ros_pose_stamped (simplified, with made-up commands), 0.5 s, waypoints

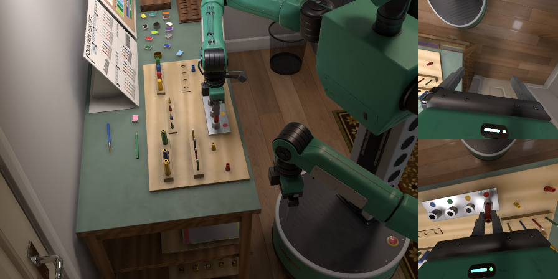R 428 -314 111, 0 1 -100, 43 91 1, 15. L 531 179 244, 0 0 -100, 42 91 0, 110. Base. Camera 1037 690 1230, -34 -59 -73, -85 53 -4
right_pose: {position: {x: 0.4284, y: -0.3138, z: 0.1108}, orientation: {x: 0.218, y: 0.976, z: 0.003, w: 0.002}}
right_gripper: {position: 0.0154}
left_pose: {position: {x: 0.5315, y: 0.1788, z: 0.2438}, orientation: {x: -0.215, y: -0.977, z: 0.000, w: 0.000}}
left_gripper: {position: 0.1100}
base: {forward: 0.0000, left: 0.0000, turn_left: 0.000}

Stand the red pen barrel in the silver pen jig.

right_pose: {position: {x: 0.4286, y: -0.3138, z: 0.0952}, orientation: {x: 0.218, y: 0.976, z: 0.003, w: 0.001}}
right_gripper: {position: 0.0088}
left_pose: {position: {x: 0.5316, y: 0.1786, z: 0.2437}, orientation: {x: -0.215, y: -0.977, z: 0.000, w: 0.000}}
base: {forward: 0.0000, left: -0.0001, turn_left: 0.000}
